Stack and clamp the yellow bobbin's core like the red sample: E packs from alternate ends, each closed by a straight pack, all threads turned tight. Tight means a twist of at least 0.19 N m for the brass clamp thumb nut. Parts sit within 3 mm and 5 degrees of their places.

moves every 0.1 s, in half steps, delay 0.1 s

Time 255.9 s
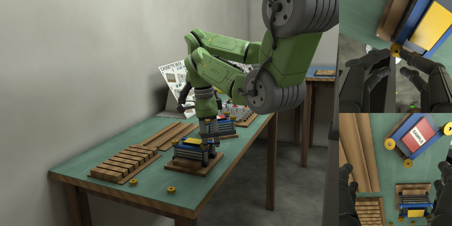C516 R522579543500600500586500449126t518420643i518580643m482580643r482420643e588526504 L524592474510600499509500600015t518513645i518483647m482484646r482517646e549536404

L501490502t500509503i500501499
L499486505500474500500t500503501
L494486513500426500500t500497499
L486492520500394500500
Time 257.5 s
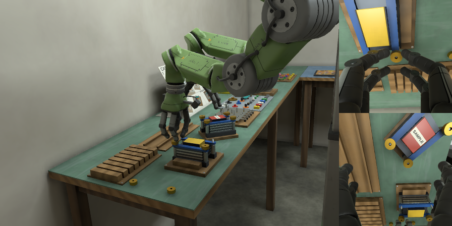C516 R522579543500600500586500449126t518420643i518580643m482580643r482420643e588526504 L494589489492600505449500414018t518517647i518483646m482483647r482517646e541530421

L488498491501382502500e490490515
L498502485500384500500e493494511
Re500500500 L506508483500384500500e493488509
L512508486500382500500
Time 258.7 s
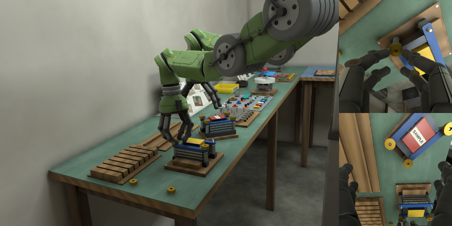C516 R522579543500600500586500449126t518420643i518580643m482580643r482420643e588526504 L498591485505600492584500554017t518516647i518483646m482484647r482517646e537519426

L505500501500456500500t500495500i500504500m500505500r500495500e500502500
Lt500495500i500504500m500505500
L501502497t500495500i500499500m500505500r500495500
Lt500499500i500499500m500505500r500495500
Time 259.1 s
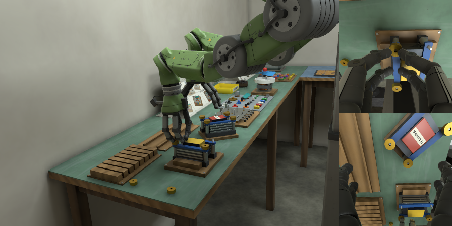C516 R522579543500600500586500449126t518420643i518580643m482580643r482420643e588527504 L499591487508600495555500584009t518511647i518486647m482490647r482511646e537520426

L499504494500528500500m500504500r500495500
L493506488500574500500t500498499i500501500m500501500r500497500
L489506486498604501500t500489495i500514494m500513493r500488493
L487504487497616499500t500480490i500527487m500525485r500476485
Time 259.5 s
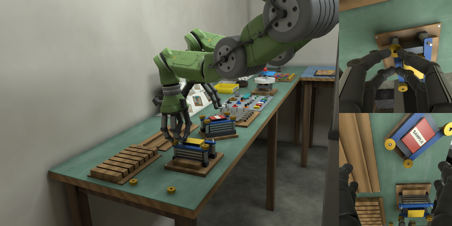C516 R522579543500600500586500449126t518420643i518580643m482580643r482420643e588527504 L498591486506600494574499567009t518510647i518485647m482493647r482507647e537521426

L484504489497618499500t500474485i500535479m500533477r500468478
Re500498500 L484506493498616501500e502528496
L482506497498616501500m500531479r500470480
L482504501498618501500
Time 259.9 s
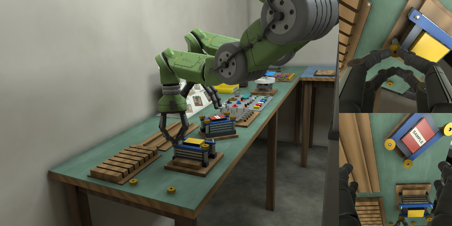C516 R522579543500600500586500449126t518420643i518580643m482580643r482420643e588527504 L495591485499600491599500488008t519509647i518486647m482496645r482505645e537525426

L484504505498618501500
L486504508498616501500
L488504512498618501500
L492504514501618502500
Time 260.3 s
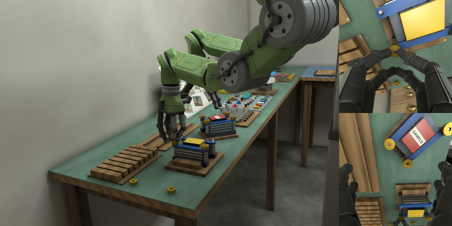C516 R522579543500600500586500449126t518420643i518580643m482580643r482420643e588527504 L492591486492600495555500417008t520509647i518486647m482496645r482505645e538529425

L496504516501616502500
L500504516501616502500
L505504516501616502500
L508504516501616502500
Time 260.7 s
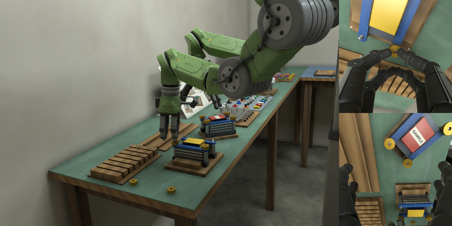C516 R522579543500600500586500449126t518420643i518580643m482580643r482420643e588527504 L491591490491600503472500404008t520509647i518485647m482496645r482505645e539532424

L513504513501618502500
L515504510501618502500
L516504507500618500500
L518504503500616500500
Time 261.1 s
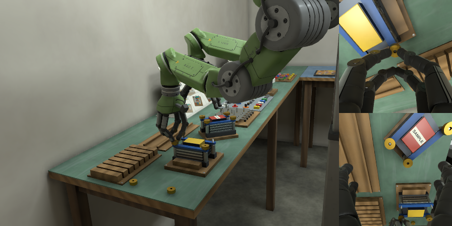C516 R522579543500600500586500449126t518420643i518580643m482580643r482420643e587527504 L493591493496600509408500460008t520509647i518486647m482496645r482505645e539534424

L521504499502616499500
L520504495502618499500
L518504491502618499500
L518504487502618499500
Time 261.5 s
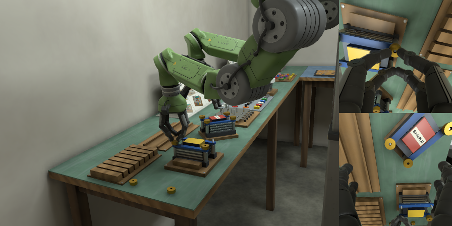C516 R522579543500600500586500449126t518420643i518580643m482580643r482420643e587527504 L497591493504600508410500544008t520509647i518485647m482496645r482505645e538536424

L514504485500618500500
L511506484500618500500
L510504485499592498500
L505504490499546498500
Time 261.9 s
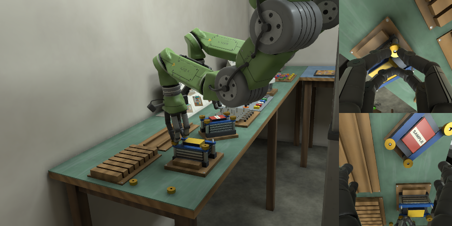C516 R522579543500600500586500449126t518420643i518580643m482580643r482420643e588526504 L499591490509600503475500597008t520509647i518485647m482496645r482505645e537537425

hold
hold
Li500535480r500471481
L504502495t499483490i500526486m500521487r500480488
Lt499499497i500508495m500500497r500499497
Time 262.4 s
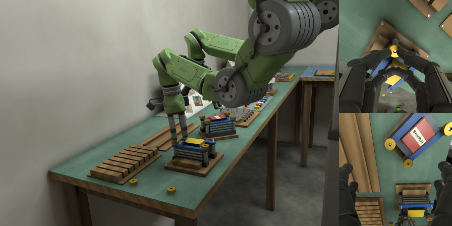C516 R522579543500600500586500449126t518420643i518580643m482580643r482420643e588527504 L499591489509600501494500600008t520509647i518486647m482496645r482505645e537538426

L504500495t499510500i500495500m500485501r500514501
L505490497t499512501i500492501m500484502r500515502
L501478495500494500500t499512501i500490501
L497480476501454502500t499505500i500495501m500493501
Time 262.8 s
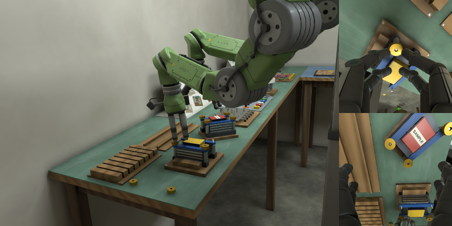C516 R522579543500600500586500449126t518420643i518580643m482580643r482420643e588527504 L500590489510600500494500600022t519519647i518481647m482483646r482517646e537537426

L493488453499410503500t499500500i500499500
L488494430498390504500
L485500416498386504500t500499500
L484510412497386502500
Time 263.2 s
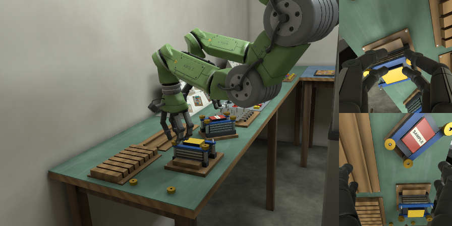C516 R522579543500600500586500449126t518420643i518580643m482580643r482420643e588526504 L497587478506600505433500575027t518521647i518479647m482479647r482521647e542535418

L483518414494386501500
L485530420494388501500
L484542423494388501500
L487548424494388501500
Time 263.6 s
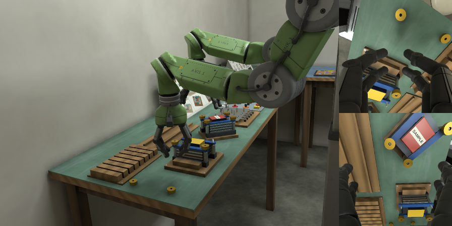C516 R522579543500600500586500449126t518420643i518580643m482580643r482420643e587526504 L494593459501600505400501497026t518521646i518479647m482479647r482521647e552534409

L486546427495386499500
L488538437496386498500
L492530451496396498500
L496516474497436499500
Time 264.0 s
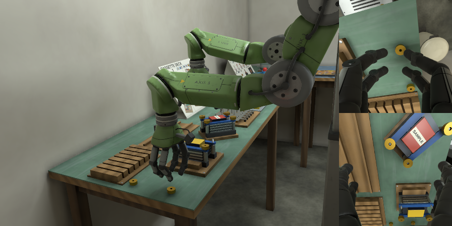C516 R522579543500600500586500449126t518420643i518580643m482580643r482420643e588527504 L491602444500600502437501422026t518521646i518479647m482479647r482521647e558533408

L500504493498478501500
L502500499
hold
L502500499t500497500i500503500m500503500r500497500
L502512499t500498500i500504499m500504499r500496499
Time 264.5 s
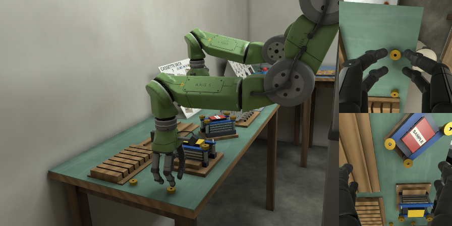C516 R522579543500600500586500449126t518420643i518580643m482580643r482420643e588527504 L490604442500600501453500412026t518521646i518479647m482479647r482521647e559533408

L501528502t500491497i500514495m500514495r500486495
L501532502t500499500i500501500m500501500r500499500
L500530500t500492497i500511496m500511496r500489496
L502522499t500502501i500496502m500496502r500504502
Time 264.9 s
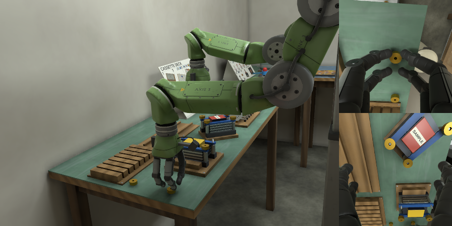C516 R522579543500600500586500449126t518420643i518580643m482580643r482420643e588527504 L490608443500600500452500412012t518515645i518487644m482488644r482512644e558534408

L502514499t500497499i500504499m500504499r500496499
L502508499t500503502i500496503m500496503r500504503
Lt500499502i500501502m500501502r500499502
Lt500498502i500501502m500501502r500499502
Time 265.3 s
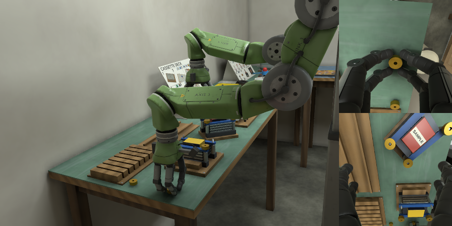C516 R522579543500600500586500449126t518420643i518580643m482580643r482420643e588527504 L490612442500600500452500412010t518514645i518488645m482488645r482512645e558535408

Lt500496500i500504500m500504500r500496500
Lt500494500i500505500m500505500r500495500
Lt500494500i500505500m500505500r500495500
Lt500495500i500505500m500505500r500495500
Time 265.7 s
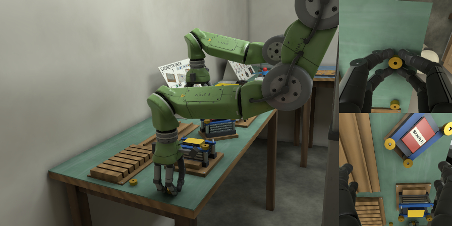C516 R522579543500600500586500449126t518420643i518580643m482580643r482420643e588527504 L490612442500600501452500412005t518511647i518490647m482490647r482510647e558535408

Lt500498499i500503499m500503499r500497499
Lt500490495i500515493m500515493r500485493
Lt500482490i500525485m500526485r500474485
Lt500478488i500530481m500531480r500469480
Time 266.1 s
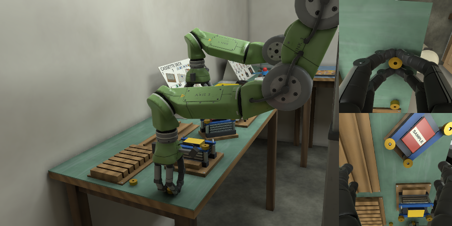C516 R522579543500600500586500449126t518420643i518580643m482580643r482420643e588527504 L490612442500600501452500412000t518506646i518494646m482493647r482506647e558535408

Lt500479488
hold
hold
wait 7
L502496499
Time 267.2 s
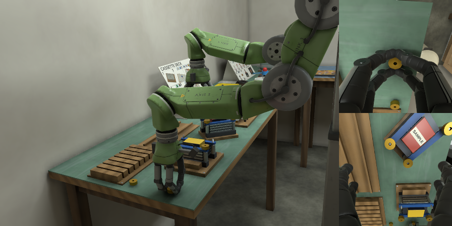C516 R522579543500600500586500449126t518420643i518580643m482580643r482420643e588527504 L490612442500600501452500412000t518505646i518495646m482495646r482505646e558535408

L502484499
L501470502
L505452516
L509438534500492500500
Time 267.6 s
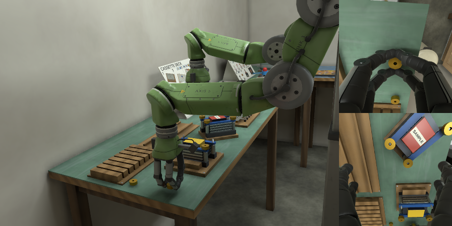C516 R522579543500600500586500449126t518420643i518580643m482580643r482420643e588527504 L490608443500600500452500412000t518505646i518495646m482495646r482505646e558534408

L512440551499450498500
L515448563499408498500
L515452568500388500500
L518454569500384500500
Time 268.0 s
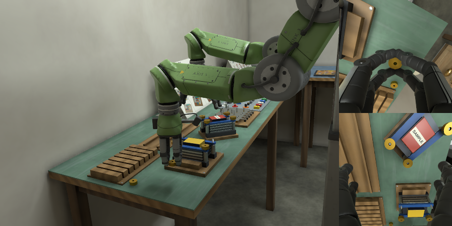C516 R522579543500600500586500449126t518420643i518580643m482580643r482420643e588527504 L493595455499600500497500400000t518505646i518495646m482495646r482505646e555530408

L517460571502384499500
L517468574502384499500
L519480578502382499500
L520490579500382500500e468492540
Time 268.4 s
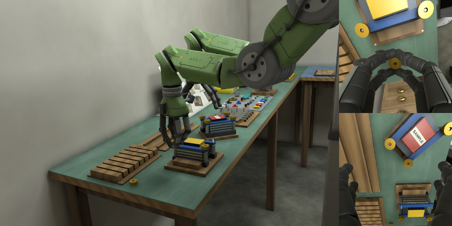C516 R522579543500600500586500449126t518420643i518580643m482580643r482420643e588527504 L496587471500600499575500434000t518505646i518495646m482495646r482505646e547524412

L519496582500384500500e468500545
L519498582503384501500e472496550
L519498582503382501500e475488552
L519500578503384501500
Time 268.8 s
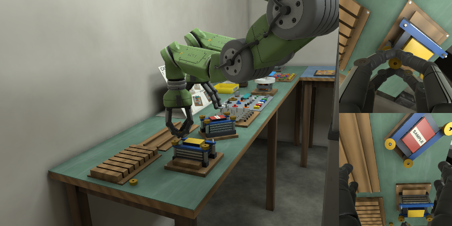C516 R522579543500600500586500449126t518420643i518580643m482580643r482420643e588527504 L500587490500600499599500516000t518505646i518495646m482495646r482505646e540522422

L518506564501384502500
L513510546501392502500
L507506524503432501500
hold
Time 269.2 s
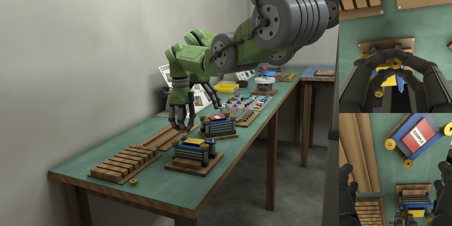C516 R522579543500600500586500449126t518420643i518580643m482580643r482420643e588526504 L503588503500600499557501582000t518505646i518495646m482495646r482505646e536519433

L501498497502496499500
hold
hold
L500508500
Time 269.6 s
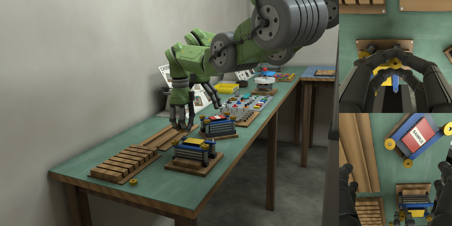C516 R522579543500600500586500449126t518420643i518580643m482580643r482420643e588526504 L503588503500600500553500585000t518505646i518495646m482495646r482505646e536518433

L500518500
L501518497
L502512499501500502500
L502510499
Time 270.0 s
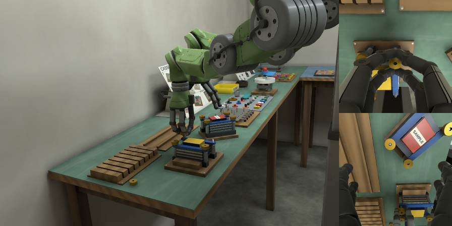C516 R522579543500600500586500449126t518420643i518580643m482580643r482420643e588526504 L503592503500600500553500585000t518505646i518495646m482495646r482505646e536519434

L501510497
L501506497
L502504499500508500500
L502502499500550500500
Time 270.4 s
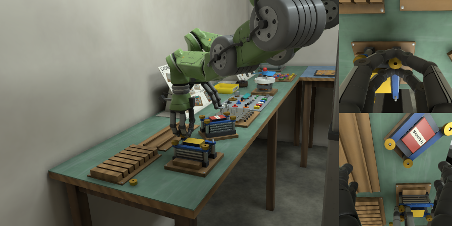C516 R522579543500600500586500449126t518420643i518580643m482580643r482420643e588526504 L503594503500600500554500584000t518505646i518495646m482495646r482505646e536520434

L502500499500594500500t500486492i500522487m500522487r500478487
L502500499500612500500t500484491i500524486m500524486r500476486
Re500498500 L502500499500616500500t500482489i500527483m500527483r500473483e501520497
L502500499500618500500t500480488i500530481m500530481r500470481
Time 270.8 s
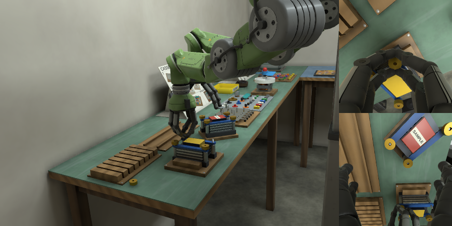C516 R522579543500600500586500449126t518420643i518580643m482580643r482420643e588526504 L503594503500600500595500531000t518505646i518495646m482495646r482505646e536522433

L501500497500618500500
L502500499500618500500
L502500499499618498500
L501500497499618498500
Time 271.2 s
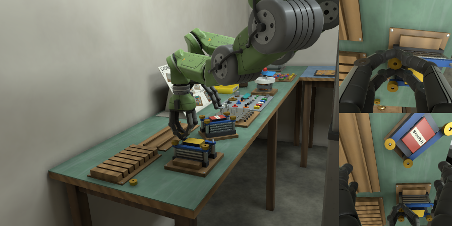C516 R522579543500600500586500449126t518420643i518580643m482580643r482420643e588526504 L503594503500600500584500445000t518504645i518495646m482495646r482505646e536526433

L501500497500616500500
L502500499500616500500
L502500499500618500500
L501500497500618500500
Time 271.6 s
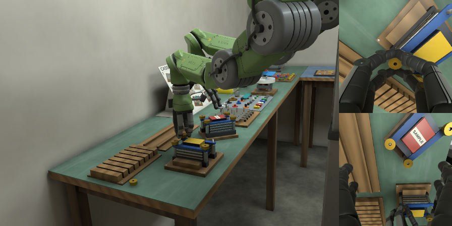C516 R522579543500600500586500449126t518420643i518580643m482580643r482420643e588526504 L503594503500600500511500401000t518505645i518495646m482495646r482505646e536528433

L501500497500616500500
L501500497500616500500
L501500497500618500500
L501500497500618500500
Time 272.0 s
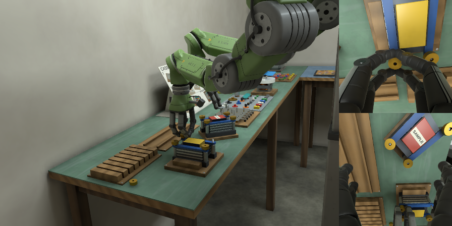C516 R522579543500600500586500449126t518420643i518580643m482580643r482420643e588526504 L503594503500600500430500429000t518504645i518495646m482495646r482505646e536531433

L501500497500618500500
L501500497500618500500
L502500499500616500500
L502498499500616500500
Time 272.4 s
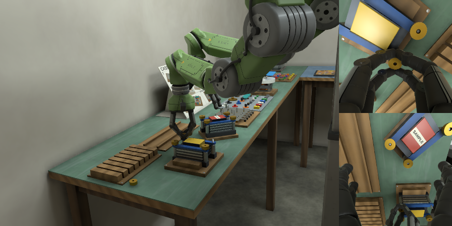C516 R522579543500600500586500449126t518420643i518580643m482580643r482420643e588526504 L503594503500600500401500511000t518504645i518495646m482495646r482505646e536533433

L501498497500618500500
L501500497500618500500
L501500497501618502500
L502500499501618502500
